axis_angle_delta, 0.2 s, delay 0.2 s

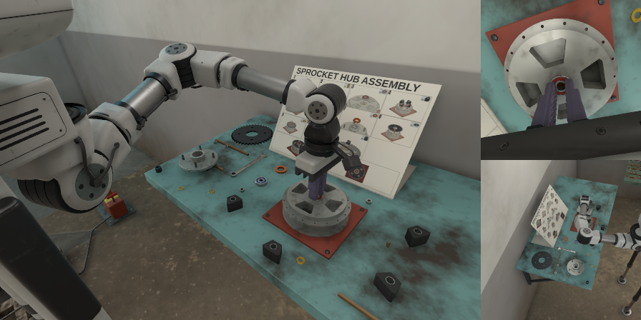R 568 -341 76, 0 0 -100, -94 35 0, 13. Base. Camera 75 -438 500, 71 44 -55, 47 -88 -9

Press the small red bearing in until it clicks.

position: 0.0 0.0 0.8; rotation: 0.80 0.35 -0.48 0.3; gripper: 1.3
base: 0.0 0.0 0.0
